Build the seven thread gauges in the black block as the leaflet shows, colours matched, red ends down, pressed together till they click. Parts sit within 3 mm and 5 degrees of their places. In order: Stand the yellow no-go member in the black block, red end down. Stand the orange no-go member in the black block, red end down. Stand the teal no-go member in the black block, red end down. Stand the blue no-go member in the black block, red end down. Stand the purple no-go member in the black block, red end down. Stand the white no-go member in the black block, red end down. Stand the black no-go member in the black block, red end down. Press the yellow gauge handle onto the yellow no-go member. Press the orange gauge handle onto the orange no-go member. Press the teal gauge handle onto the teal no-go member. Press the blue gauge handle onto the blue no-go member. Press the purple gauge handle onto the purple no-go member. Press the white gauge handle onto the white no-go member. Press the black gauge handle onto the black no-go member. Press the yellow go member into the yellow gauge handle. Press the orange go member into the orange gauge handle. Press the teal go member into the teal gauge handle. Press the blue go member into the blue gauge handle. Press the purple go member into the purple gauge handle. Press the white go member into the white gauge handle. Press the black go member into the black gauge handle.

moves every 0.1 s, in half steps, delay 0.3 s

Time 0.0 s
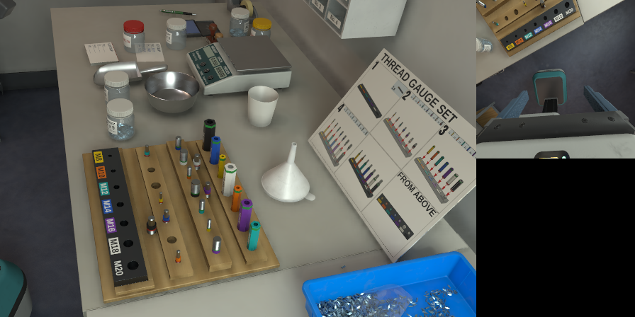C540 R405617416500600500493500400110e329513445

hold
B503500500
B512500500
B523500500
B533500500
B540500501
B544500501
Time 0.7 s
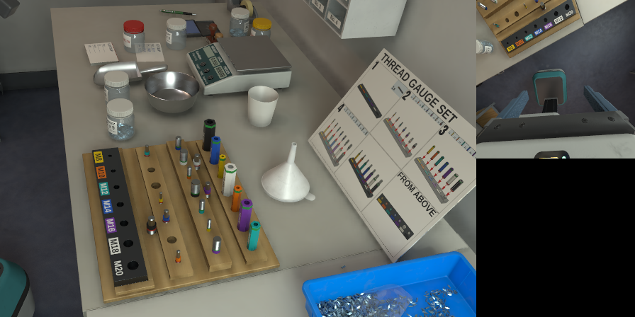C540 R408617415500600500493500400110e331513445

B545500501
B543500501
B536500501
B527500501
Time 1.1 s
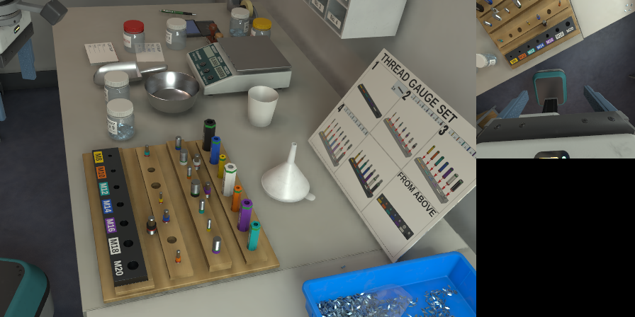C540 R425617414500600500493500400110e347513444

B516500501
hold
hold
hold
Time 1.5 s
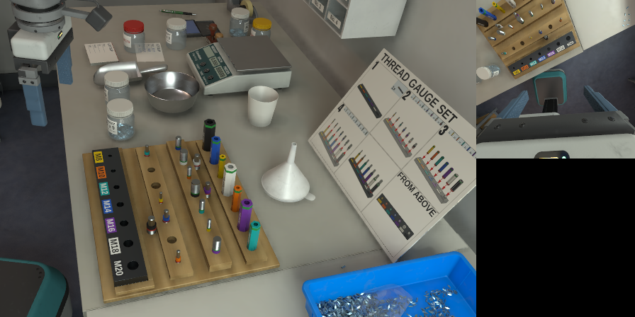C540 R439617413500600500493500400110e362513443

hold
R509510505500498500495 B500500500
R518524511500494500482
R536548523500490500500
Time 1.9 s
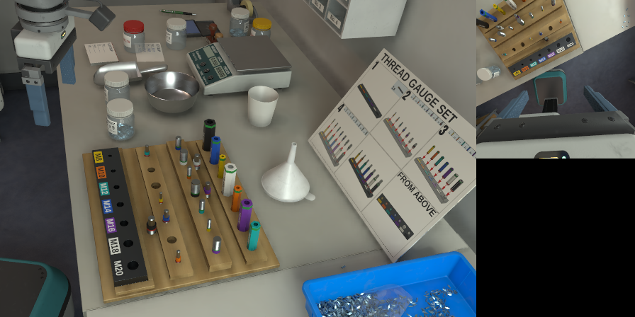C540 R440617413500600500493500400110e363513443

R550568533500486500476
R559582539500484500500
R563586541500482500478
R563588541500482500500
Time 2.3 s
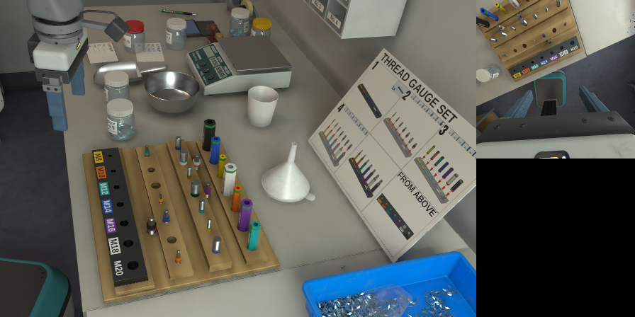C540 R445624417500600500498500400088e369514441

R563590541502482498479
R563592539502482498500
R561592539500482498480
R559594539500484498500
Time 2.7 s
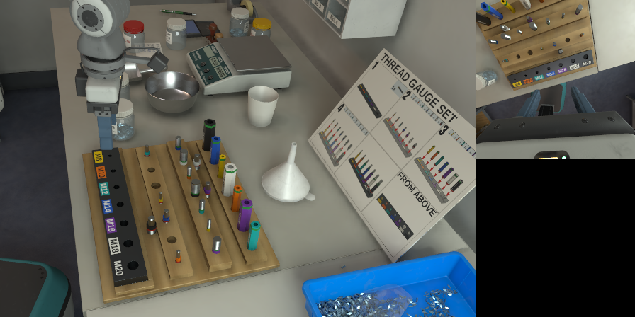C540 R458642425499600500511500401057e389520439

R556594538500484498485
R552592533502486500500
R543586528502488500497
R529566518500492498500
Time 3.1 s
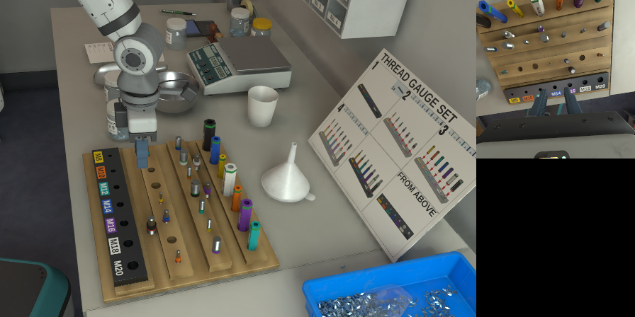C540 R470662433500600500523500403029e409530440

R516542510
R505520503
hold
hold
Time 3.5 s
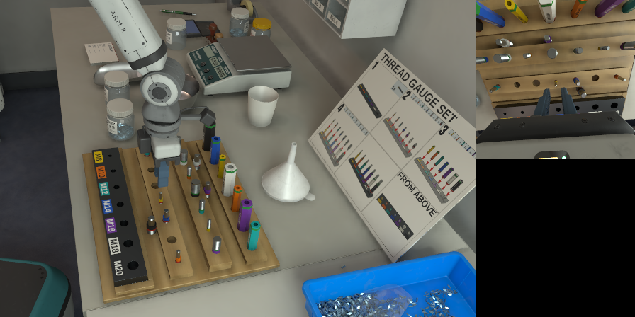C540 R479678438499600500530500405021e424543442

hold
hold
R498508498
R495516497
R493532497
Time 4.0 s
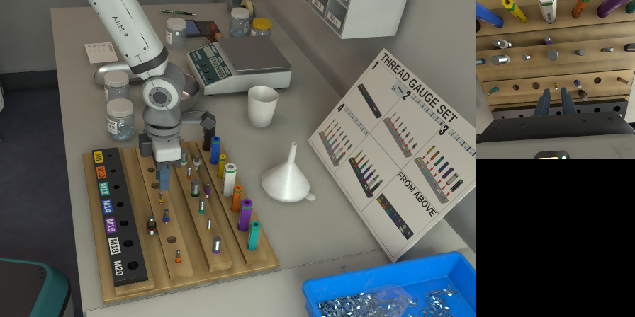C540 R479680438500600500530500405021e426545442

R496542499
R498538500
R500524500
R500510500
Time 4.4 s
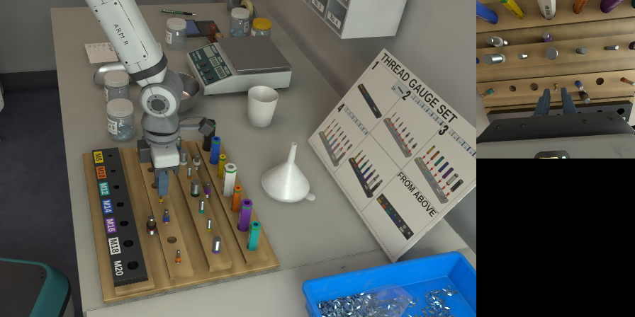C540 R478685438500600500530500405021e428546442

hold
hold
R500500500500500500479
hold
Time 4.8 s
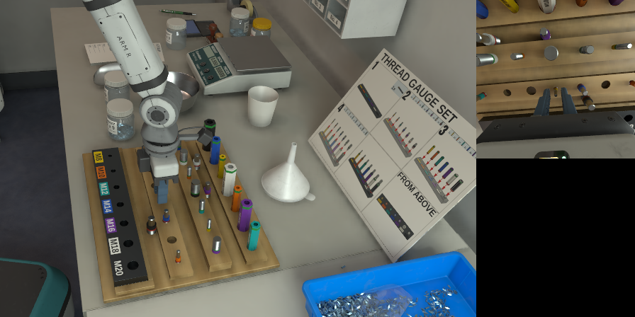C540 R478689438500600500530500405021e431550442

hold
hold
hold
hold
hold
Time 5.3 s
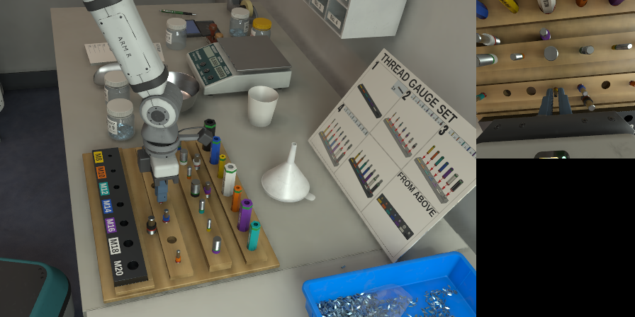C540 R478689438500600500530500405006e431550442

hold
R500486500
R500470500
R498452502
R493444505
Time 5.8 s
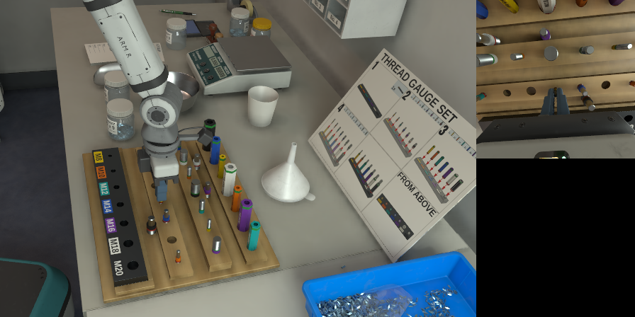C540 R478689438500600500530500405004e431550442

R475458522
R454478544
R435494563
R423500575
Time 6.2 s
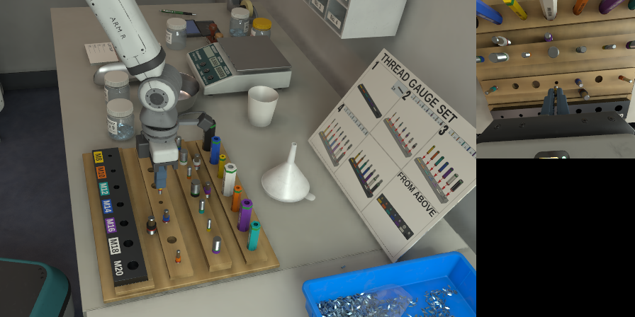C540 R477679439500600500530500405004e426544442

R419504579
R419508577
R422510573
R429514566
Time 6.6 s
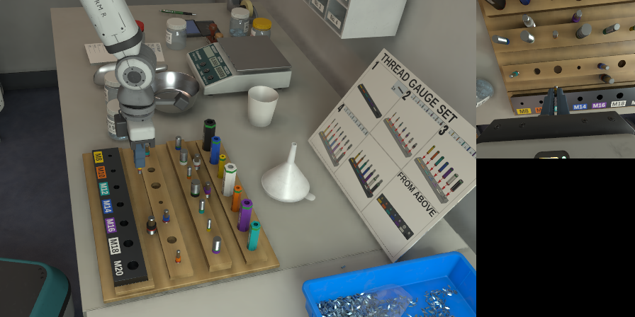C540 R463678453500600499530499405004e419538450

R449514548
R470512529
R488508514
hold
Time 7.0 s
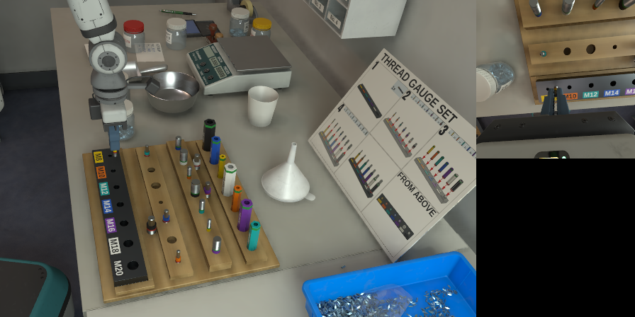C540 R448681467500600499530499405004e415535460

hold
hold
hold
R500500500
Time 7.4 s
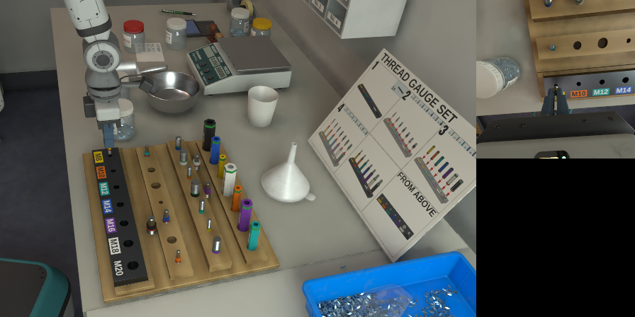C540 R445682470500600500530500405004e415536463

R500504500
R500508500
R500510500
R500510498
R500512498
R500512500
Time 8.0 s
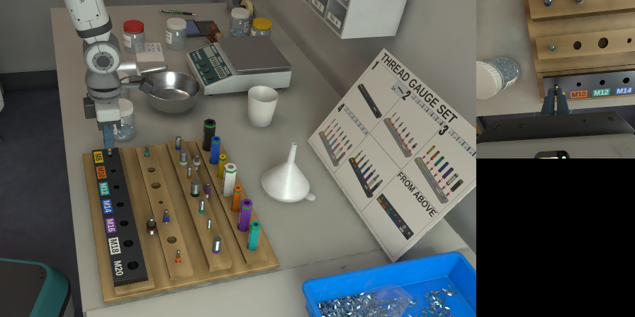C540 R445683470500600500530500405004e415536463

R500512500
R500510500
R500510500
R500508500
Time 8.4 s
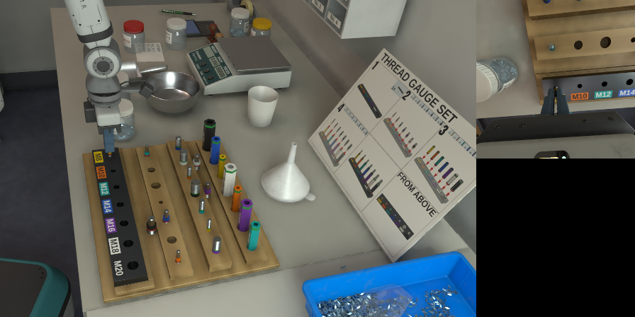C540 R445686470500600500530500405004e417538463

hold
hold
R500500500500500500517
hold
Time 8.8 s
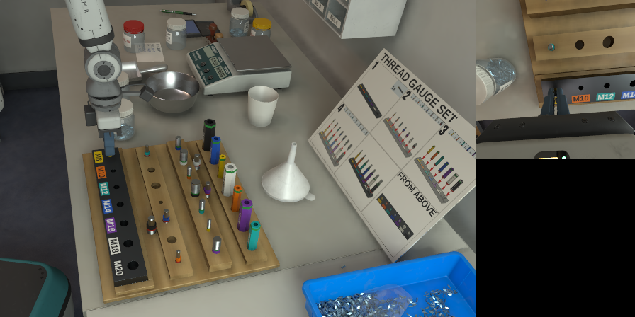C540 R445688470500600500530500405004e419540464

hold
hold
hold
hold
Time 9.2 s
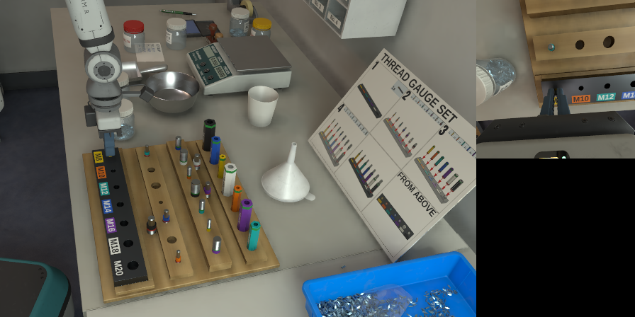C540 R445688470500600500530500405010e419540464

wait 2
R500486500
R500470500
R501456496
R506454489
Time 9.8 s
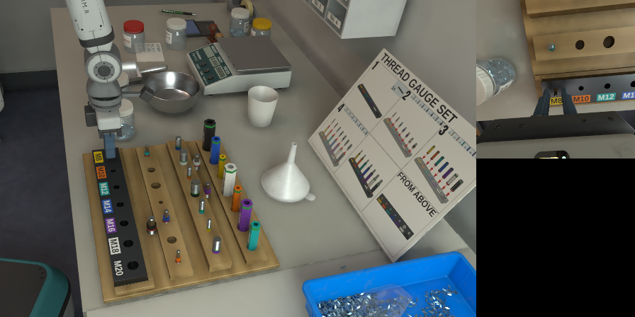C540 R445688470500600500530500405021e419540464

R523466466
R539482439
R552494419
R559500410
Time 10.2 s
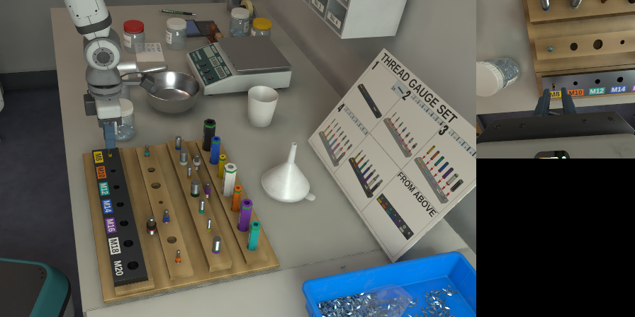C540 R447679468500600500531500405021e413534462

R562502405500500500500
R562502403
R562502403
R560504404
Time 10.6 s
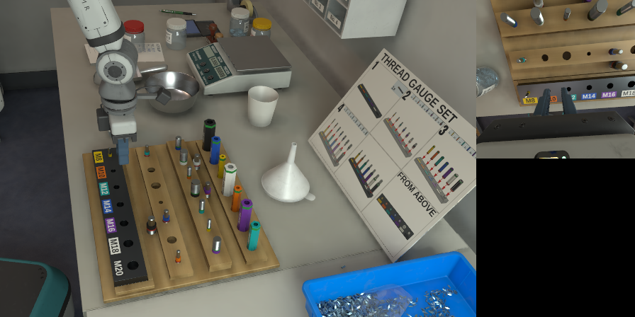C540 R457678451500600500530500405021e416535451

R562506403
R562508405
R562508405
R560508406
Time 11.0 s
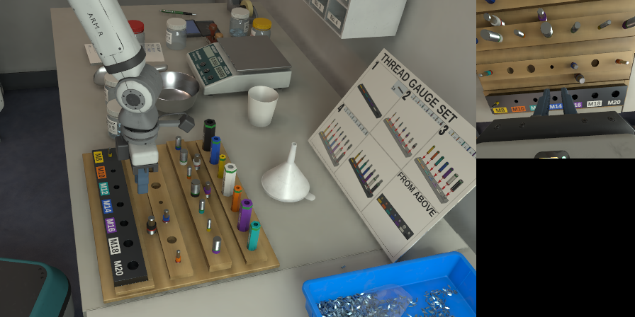C540 R470678431499600501530501405021e421540439

R557510410
R552510419
R539510441
R525510464
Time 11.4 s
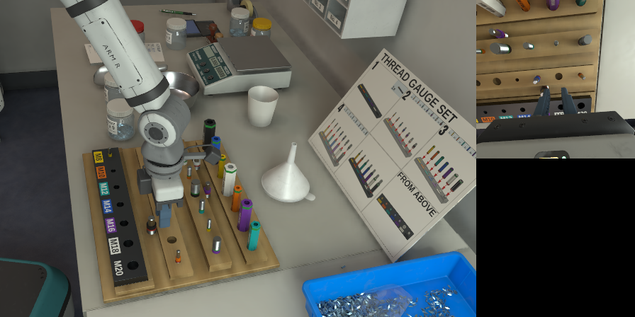C540 R483680411499600501530501405021e427548428

R510506484
hold
hold
hold
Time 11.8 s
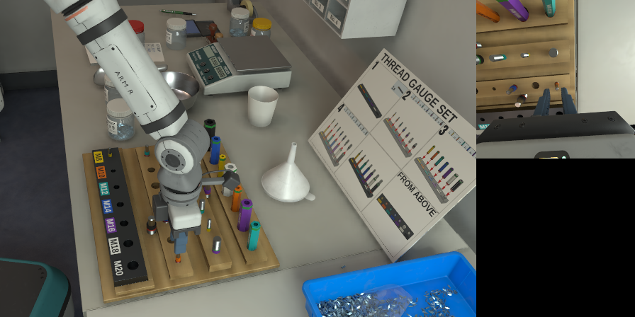C540 R490682399500600500530500405021e431555421

R500506500
R502514500
R502524500
R500530502
R500526502
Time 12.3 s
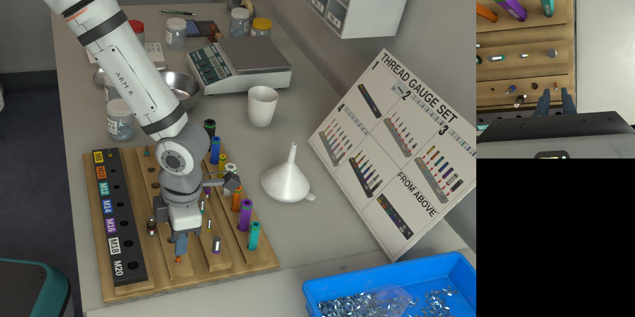C540 R490683399500600500530500405021e431556420

R500518500
hold
hold
R500500500500500500478
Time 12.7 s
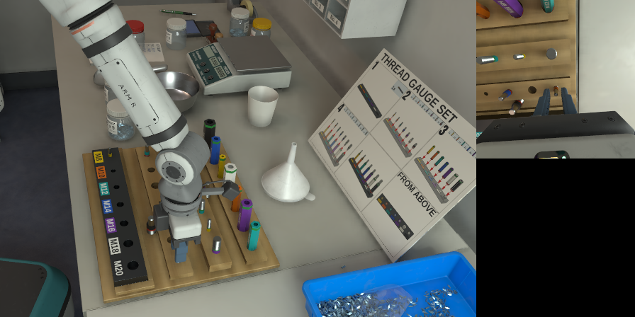C540 R490689399500600500530500405021e433559420

hold
hold
hold
hold
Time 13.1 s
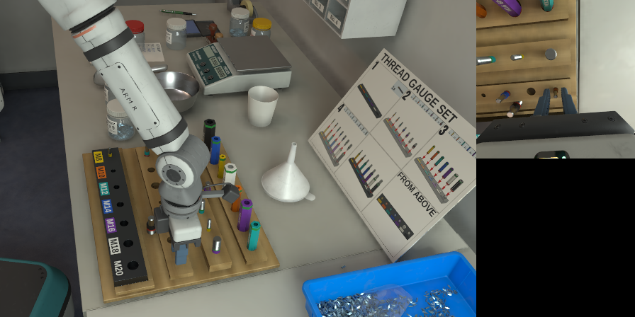C540 R490690399500600500530500405021e434560420

hold
hold
hold
R498484500
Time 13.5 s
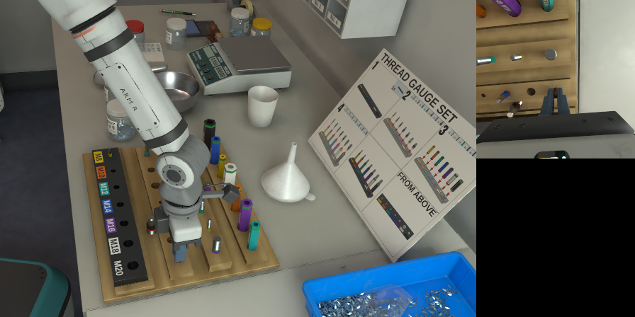C540 R491690399500600500530500405006e434560420

R498468500
R498452502
R495446507
R480458529
R460476555
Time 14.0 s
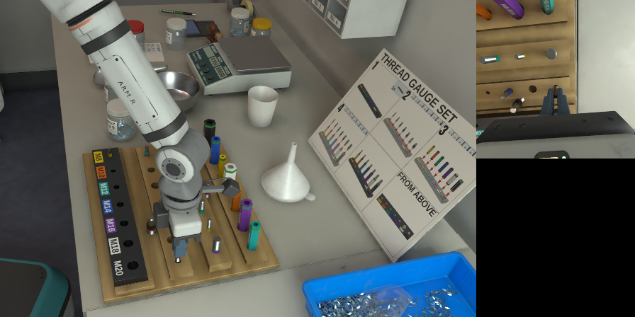C540 R490685399500600500530500405006e432558420

R445488575
R437492587
R431494594
R431498594
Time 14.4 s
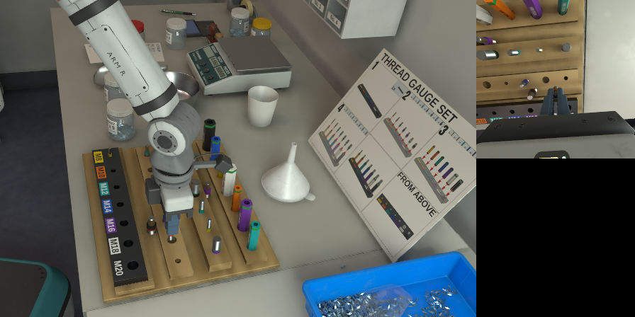C540 R485678407500600500530500405006e427550424

R431500594
R431502594
R431504594
R433506591
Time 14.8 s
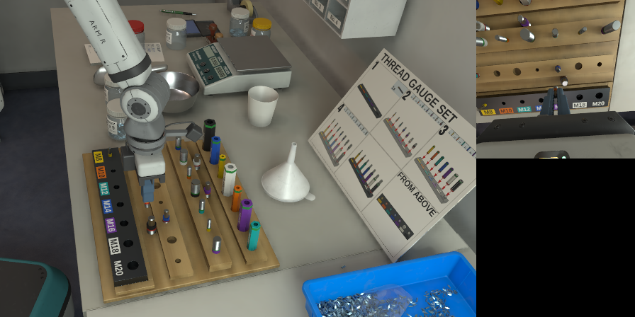C540 R471677427500600500530500405006e422541434

R437510587
R443514580
R458516557
R475516532
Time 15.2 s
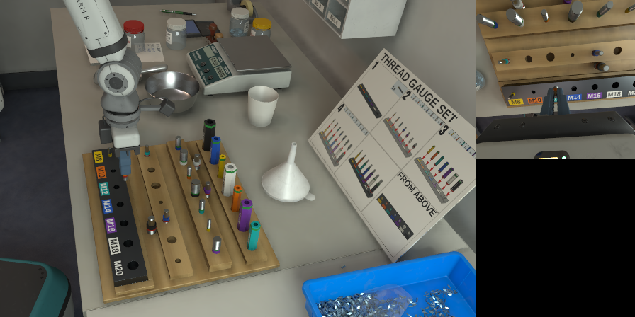C540 R457678446500600500530500405006e417536446

R490512514
hold
hold
hold
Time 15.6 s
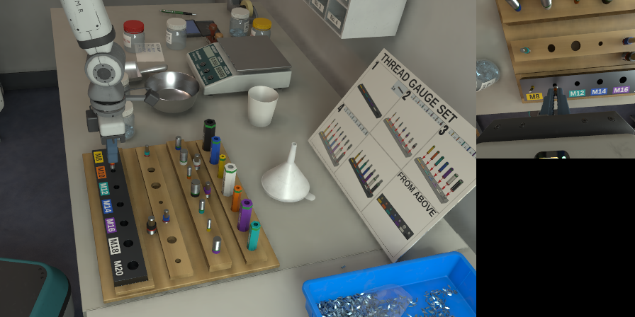C540 R449682457500600500530500405006e416536454

hold
R500502500
R500504500
R500508500
R500510500
R500512498
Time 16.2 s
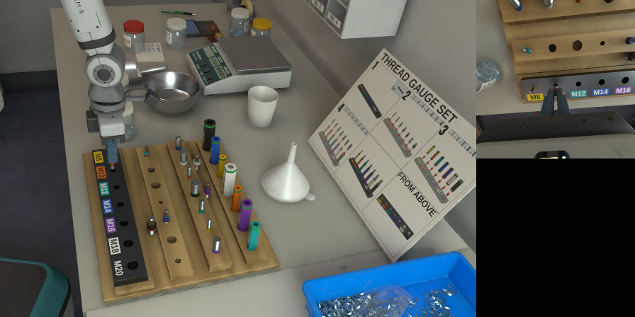C540 R449682457500600500530500405006e417536454

R500512498
R500510500
R498512500
R498512500
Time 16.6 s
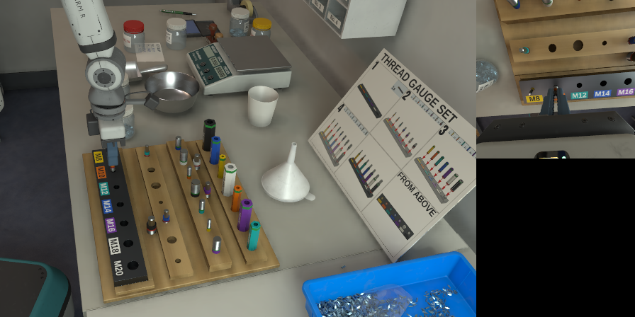C540 R450684457500600500530500405006e419538454

R500512500
R500508500
R500504500
hold
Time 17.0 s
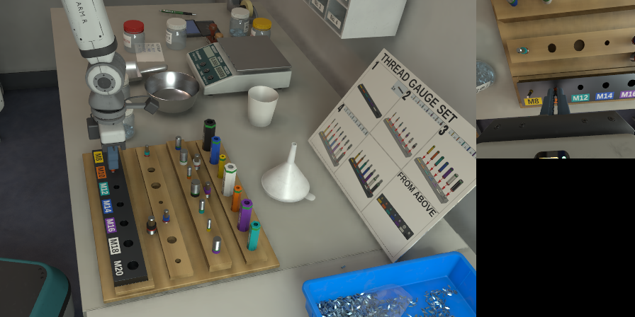C540 R450687457500600500530500405006e421539454

hold
R498500500500500500517
hold
hold
hold
